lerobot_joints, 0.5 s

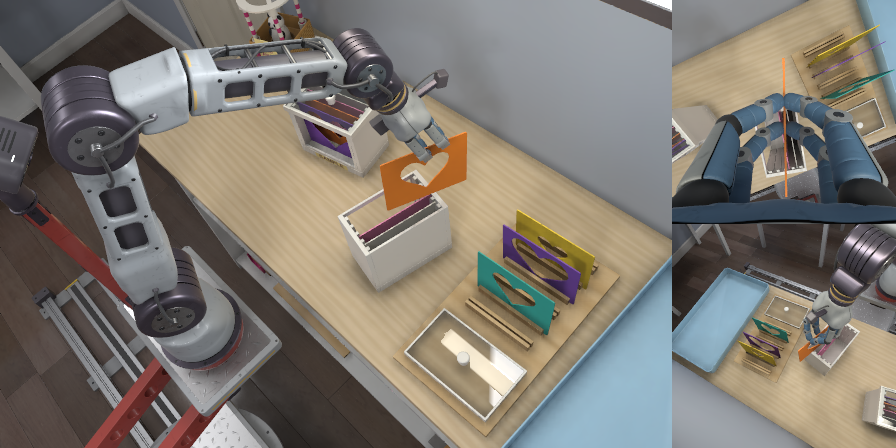R joints 20 7 105 -2 47 93, 802 -195 332, 33 -15 -93, -38 -92 1, 0, tips 18 -6 146, 18 7 146, -18 8 147, -18 -7 147. Torso joints 374. Base. Camera 331 -719 1195, 24 51 -83, 72 -67 -21
{"j1.pos": 20.3, "j2.pos": 6.8, "j3.pos": 105.2, "j4.pos": -2.2, "j5.pos": 47.0, "j6.pos": 93.4, "grip.pos": 0, "thumb_x.pos": 18.4, "thumb_y.pos": -6.3, "thumb_z.pos": 146.3, "index_x.pos": 18.4, "index_y.pos": 6.7, "index_z.pos": 146.0, "middle_x.pos": -18.4, "middle_y.pos": 8.1, "middle_z.pos": 146.9, "ring_x.pos": -18.4, "ring_y.pos": -6.8, "ring_z.pos": 147.0, "t1.pos": 374.4, "forward.pos": 0.0, "left.pos": 0.0, "turn_left.pos": 0.0}

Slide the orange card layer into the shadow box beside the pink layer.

{"j1.pos": 18.6, "j2.pos": -1.5, "j3.pos": 115.7, "j4.pos": 2.2, "j5.pos": 46.0, "j6.pos": 83.4, "grip.pos": 0, "thumb_x.pos": 18.4, "thumb_y.pos": -4.1, "thumb_z.pos": 145.3, "index_x.pos": 18.4, "index_y.pos": 3.2, "index_z.pos": 144.5, "middle_x.pos": -18.4, "middle_y.pos": 3.1, "middle_z.pos": 144.8, "ring_x.pos": -18.4, "ring_y.pos": -1.2, "ring_z.pos": 144.9, "t1.pos": 374.4, "forward.pos": 0.0, "left.pos": 0.0, "turn_left.pos": 0.0}
